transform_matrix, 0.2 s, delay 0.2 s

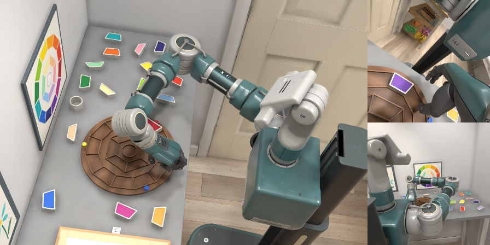R 346 -32 72, 0 0 -100, -100 -9 0, 55, tips 15 12 125, 24 82 125, 7 82 125, -10 41 64, -21 39 57. Base. Camera 286 638 1181, 2 -60 -80, -98 -19 11
matrix: 0.094 -0.996 -0.002 0.346 -0.996 -0.094 0.000 -0.032 0.000 0.002 -1.000 0.072; gripper: 0.055; thumb: 0.015 0.012 0.125; index: 0.024 0.082 0.125; middle: 0.007 0.082 0.125; ring: -0.010 0.041 0.064; little: -0.021 0.039 0.057
base: 0.000 0.000 0.000

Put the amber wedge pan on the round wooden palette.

matrix: 0.051 -0.999 -0.006 0.330 -0.999 -0.051 -0.004 0.088 0.004 0.006 -1.000 0.064; thumb: 0.015 0.011 0.125; ring: -0.010 0.041 0.066; little: -0.021 0.039 0.059
